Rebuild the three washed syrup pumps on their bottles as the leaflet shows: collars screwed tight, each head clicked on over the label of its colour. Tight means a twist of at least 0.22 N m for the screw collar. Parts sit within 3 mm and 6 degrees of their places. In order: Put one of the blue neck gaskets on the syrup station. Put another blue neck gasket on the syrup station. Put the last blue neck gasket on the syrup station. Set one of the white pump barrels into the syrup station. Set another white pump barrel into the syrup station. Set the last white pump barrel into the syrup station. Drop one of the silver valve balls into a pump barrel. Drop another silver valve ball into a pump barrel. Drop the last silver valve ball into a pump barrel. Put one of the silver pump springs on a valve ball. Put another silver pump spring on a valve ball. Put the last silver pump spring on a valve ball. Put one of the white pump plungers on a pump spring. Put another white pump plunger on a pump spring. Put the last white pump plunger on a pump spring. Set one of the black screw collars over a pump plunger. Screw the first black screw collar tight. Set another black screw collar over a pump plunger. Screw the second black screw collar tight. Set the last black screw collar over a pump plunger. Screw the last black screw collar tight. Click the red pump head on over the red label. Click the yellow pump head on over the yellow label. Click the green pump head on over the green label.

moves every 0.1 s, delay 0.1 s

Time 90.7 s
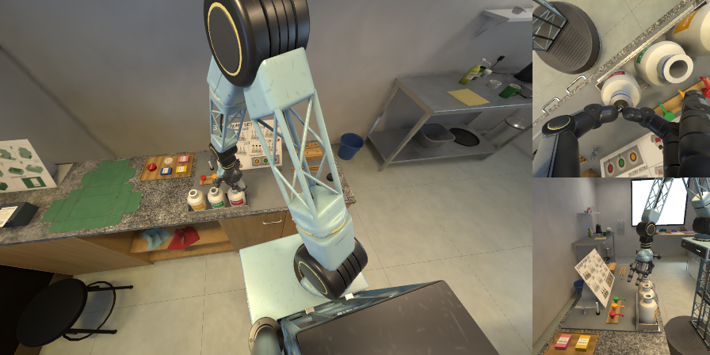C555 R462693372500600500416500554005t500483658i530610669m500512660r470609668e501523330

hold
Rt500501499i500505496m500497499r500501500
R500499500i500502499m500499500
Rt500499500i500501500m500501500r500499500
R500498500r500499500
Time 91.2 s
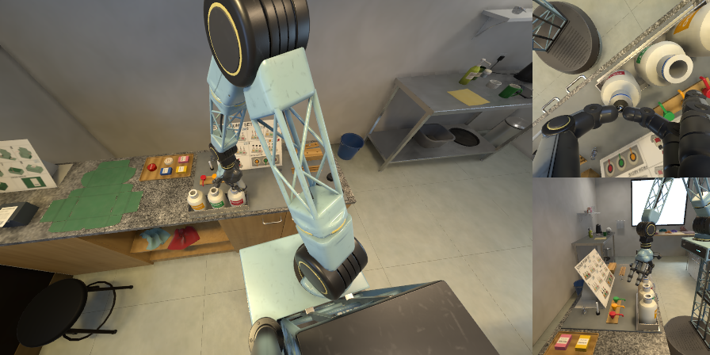C555 R462693372500600500416500554006t500483658i530610669m500512660r470610668e501523330

Rt500498500m500502500
R500498500t500496500i500506496m500505500r500507496
R501498500t500493500i500511492m500508500r500510494
R502494500m500508500r500510493
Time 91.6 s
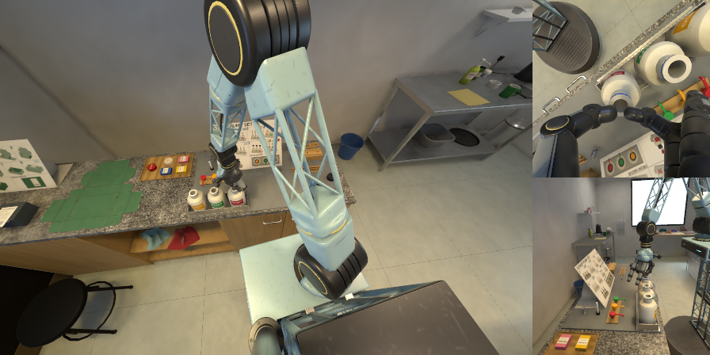C555 R462692372500600500416500554011t500481658i530612667m500515660r470612666e501523329

R506490501i500507494r500508493
R518490503500501500500i500505496r500506495
R532493507i500505496r500505496
R546496511500502500500
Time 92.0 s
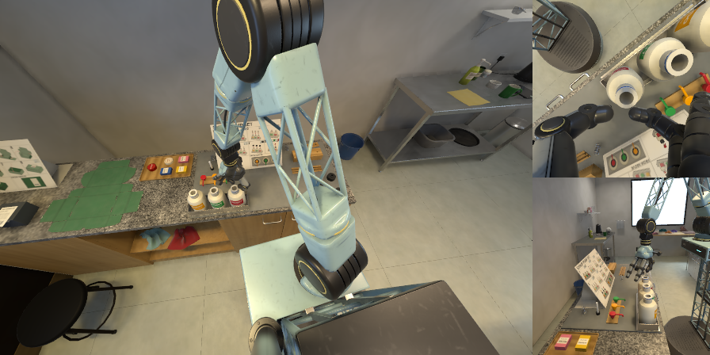C555 R467689373500600500416500554022t500476658i530619662m500522660r470623658e504521328

R555497514500502500500i500504496r500501499
R559498517500502500500i500503497
R560498520500502500500
R559499523500502500500
